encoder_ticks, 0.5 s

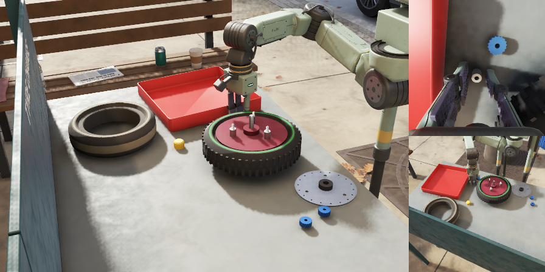R joints 90 102 -76 121 -73 96 16, 576 -182 903, 0 0 -100, -31 95 0, 28. Torso joints 600. Camera 1036 962 1547, -25 -83 -49, -95 31 -4
3071,3203,1188,3425,1222,3143,2226,28,600

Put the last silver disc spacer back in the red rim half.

3071,3203,1189,3425,1222,3143,2226,0,600
